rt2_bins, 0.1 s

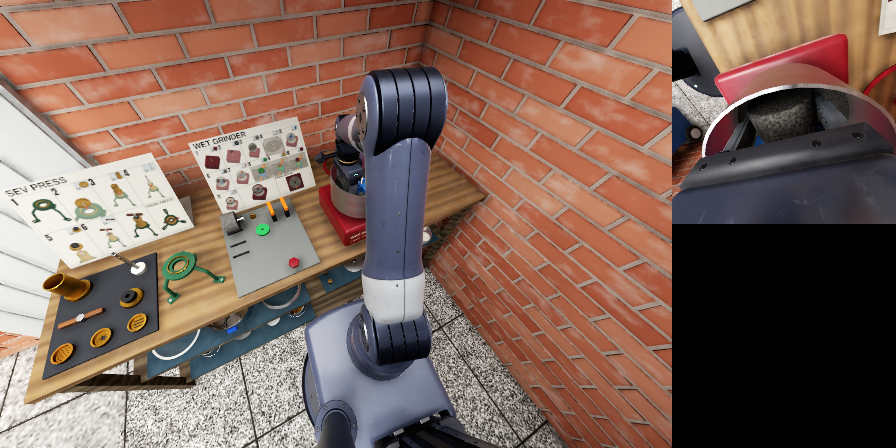R 532 -73 193, 0 1 -100, 99 14 0, 78. Base. Camera 11 131 757, 55 -18 -81, -31 -95 0

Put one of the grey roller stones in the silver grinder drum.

0 128 129 126 128 128 128 96 128 128 128
